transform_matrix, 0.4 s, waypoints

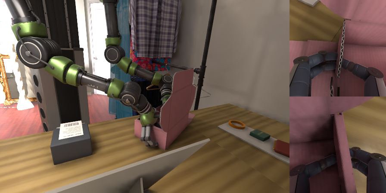R 517 57 804, 47 -13 -87, -6 -99 12, 6, tips 0 -10 126, 12 13 130, -12 13 129. L 512 293 817, 64 -3 -76, -2 -100 3, 0, tips 0 7 128, 12 -7 129, -12 -8 129. Base. Camera 755 -370 1174, -55 77 -32, 80 60 4
right matrix: 0.882 -0.065 0.467 0.517 -0.002 -0.991 -0.134 0.057 0.472 0.117 -0.874 0.804; gripper: 0.006; thumb: 0.000 -0.010 0.126; index: 0.012 0.013 0.130; middle: -0.012 0.013 0.129
left matrix: 0.765 -0.022 0.644 0.512 0.001 -0.999 -0.035 0.293 0.644 0.027 -0.765 0.817; gripper: 0.000; thumb: 0.000 0.007 0.128; index: 0.012 -0.007 0.129; middle: -0.012 -0.008 0.129
base: 0.000 0.000 0.000

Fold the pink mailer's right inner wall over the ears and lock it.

right matrix: 0.928 -0.031 0.372 0.516 -0.003 -0.997 -0.075 0.058 0.373 0.068 -0.925 0.806; gripper: 0.000; thumb: 0.000 -0.010 0.127; index: 0.012 0.010 0.129; middle: -0.012 0.010 0.129
left matrix: 0.751 -0.023 0.659 0.512 0.005 -0.999 -0.041 0.292 0.660 0.034 -0.751 0.810; thumb: 0.000 -0.007 0.118; index: 0.012 0.003 0.124; middle: -0.012 0.003 0.124
